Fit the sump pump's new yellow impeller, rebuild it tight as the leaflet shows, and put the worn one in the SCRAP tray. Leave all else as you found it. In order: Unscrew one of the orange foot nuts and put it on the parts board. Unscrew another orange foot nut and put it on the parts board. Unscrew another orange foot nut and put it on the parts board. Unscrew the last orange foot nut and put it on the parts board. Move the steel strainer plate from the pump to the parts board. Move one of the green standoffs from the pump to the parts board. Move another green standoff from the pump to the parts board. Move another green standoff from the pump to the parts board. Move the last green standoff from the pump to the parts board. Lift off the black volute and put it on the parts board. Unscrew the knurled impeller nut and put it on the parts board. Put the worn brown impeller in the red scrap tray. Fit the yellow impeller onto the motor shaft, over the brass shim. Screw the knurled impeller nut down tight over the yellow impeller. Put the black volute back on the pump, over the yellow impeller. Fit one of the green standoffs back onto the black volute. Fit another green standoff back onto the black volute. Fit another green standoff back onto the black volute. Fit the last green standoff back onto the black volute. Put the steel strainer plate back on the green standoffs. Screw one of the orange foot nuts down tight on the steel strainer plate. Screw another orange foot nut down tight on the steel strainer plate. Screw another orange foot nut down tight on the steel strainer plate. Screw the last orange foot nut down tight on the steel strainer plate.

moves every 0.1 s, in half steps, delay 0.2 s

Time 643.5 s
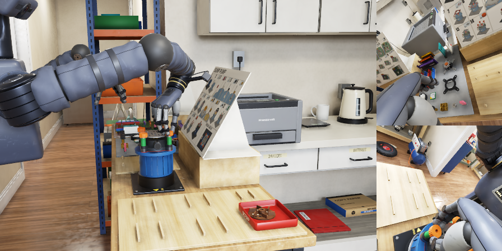C512 R487565537498600497429496430019t514529624i524563626m506563625r490540564l479539558e482504486 L423553627500600500415500448096t515512623i521394624m504394625r487393622l472396602e333538638

R501500498502612501500m500495498r500500497e525516409
R498500499500612500500r500500497l500500498e528540390
R500500497500612500500r500500497l500500498
R500500497503612500500
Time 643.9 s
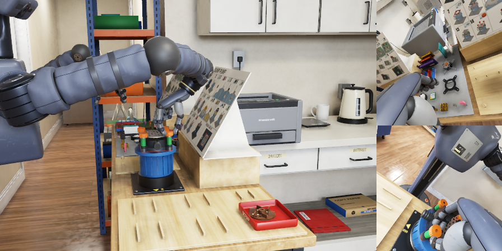C512 R487565538497600500400497506018t514529624i524562626m506562625r490540561l479540555e487508468 L423553627500600500415500448096t515512623i521394624m504394625r487393622l472396602e333538638

R498500499503612500500r500501497l500501498e488486387
R498500499501610498500
R498500499501606498500e470458417
R498500499503594500500r500501499l500501499
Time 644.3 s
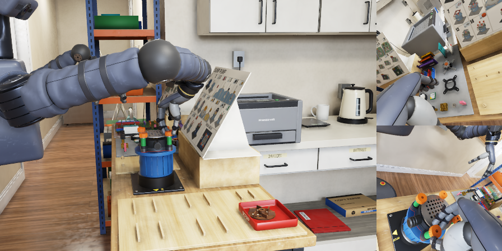C512 R487565537498600502439497579018t514529624i524562626m506562625r490541557l478540552e485506444 L423553627500600500415500448096t515512623i521394624m504394625r487393622l472396602e333538638

R498500499503578500500e466436472
R497500500501570498500
R497500500498562499500r499501499
R497500500498550499500
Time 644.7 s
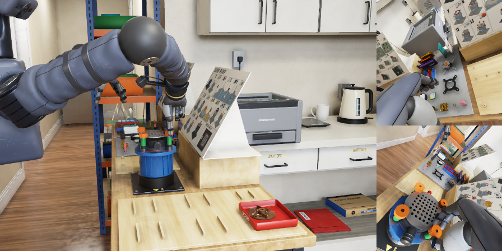C512 R487565537500600504498496600018t514529624i524562626m506562625r490542557l478541551e478492437 L423553627500600500415500448096t515512623i521394624m504394625r487393622l472396602e333538638

R497500500498544499500e466438531
R498500499498542499500e480470517
R498500499500542500500e492486512
R497502500498548499500e506504508
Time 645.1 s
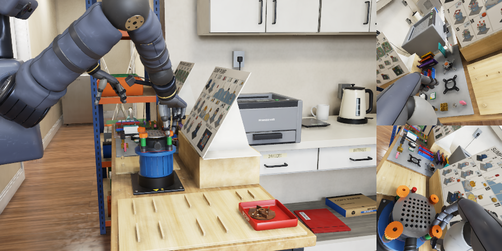C512 R487565537501600504534496594018t513529624i524562626m506562625r490542556l478542551e471479443 L423553627500600500415500448096t515512623i521394624m504394625r487393622l472396602e333538638

R497502500497560497500t505512497i499494498e523528509
R499500502500570497500e533538520
R500500500500582497500e523516551
R499500502498598499500e514502585
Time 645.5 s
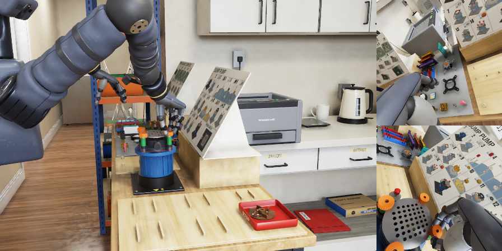C512 R487565537502600503571496571018t513529624i524562626m506563625r490542556l478542551e475484445 L423553627500600500415500448096t515512623i521394624m504394625r487393622l472396602e333538638

R497500503498610499500
R499500504498612499500
R500500503497612497500e482488621
R500500503497614497500
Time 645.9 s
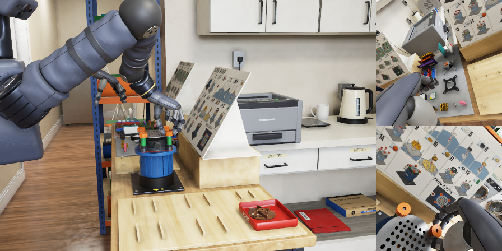C512 R487565537503600501600497499018t514529624i524562626m506563625r490542556l478542551e476483465 L423553627500600500415500448096t515512623i521394624m504394625r487393622l472396602e333538638

R500500503497614500500e482512595
R500500503497612500500
R502500501497612500500
R502500501497612500500e500532550
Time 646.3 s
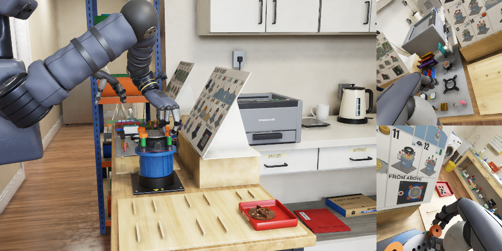C512 R487565537503600498565497424018t515529624i524563626m506563625r490542556l478542551e473485486 L423553627500600500415500448096t515512623i521394624m504394625r487393622l472396602e333538638

R502500501498592499500e495516537
R502500501500546500500
R500500500500512500500
hold
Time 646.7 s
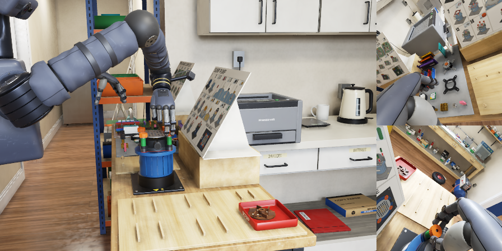C512 R487565537501600497508496400018t515530624i524563626m506563625r490542556l478542551e473489493 L423553627500600500415500448096t515512623i521394624m504394625r487393622l472396602e333538638

hold
R502500501499498502500t501506498i499496499m500497499
R500500500499492502500t500501500i500499500m500499500
R500500500500474500500t500499500i500501500m500501500
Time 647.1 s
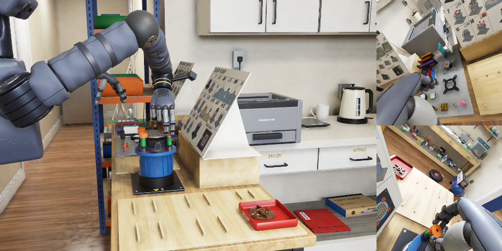C512 R487565537501600496508496400018t515529624i524563626m506563625r490542556l478542551e473489493 L423553627500600500415500448096t515512623i521394624m504394625r487393622l472396602e333538638

R500500500500452500500t500497500i500503500m500503500e493482489
R500500500500424500500t500496500i500504500m500504500
R498500499500400500500t499495500i500506500m500505500r500499502l500500501
R498500499500390500500t499495500i500504499r500499504e517490436
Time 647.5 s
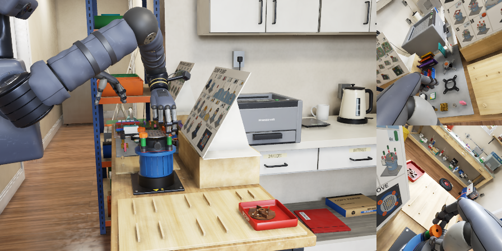C512 R487565538502600497543496410024t516527624i524566626m506566625r490542556l478542551e472485490 L423553627500600500415500448096t515512623i521394624m504394625r487393622l472396602e333538638

R500500497500388500500t499496500l501498505
R501500498500388500500t500498500i499500500r500499506l501499503
R498500499500388500500e517500399
R498500499500388500500r500499505l501498503
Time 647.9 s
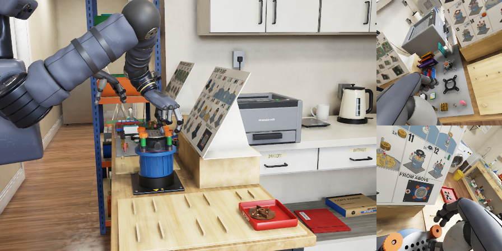C512 R487565538503600499596496473032t515522624i524570625m506569625r490541561l478540555e476484474 L423553627500600500415500448096t515512623i521394624m504394625r487393622l472396602e333538638

R500500497500390500500t500500501r500500502l501498503e517526381
R503500497501396498500t500501501r500500502
R503500497503400500500t500501500l500500501e504538396
R501500498502412501500t500502500
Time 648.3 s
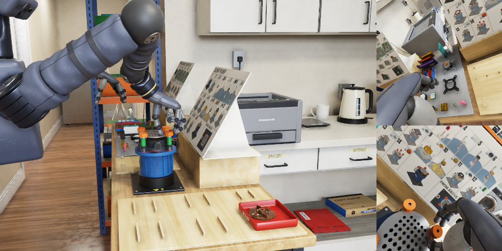C512 R487565538504600501585496553032t515522625i523570626m506569625r490540566l479538558e479488449 L423553627500600500415500448096t515512623i521394624m504394625r487393622l472396602e333538638

R503498500502428501500l500501501
R503500500502436501500t500501500
R503500500500436500500e509542471
R503500500500436500500e519568477
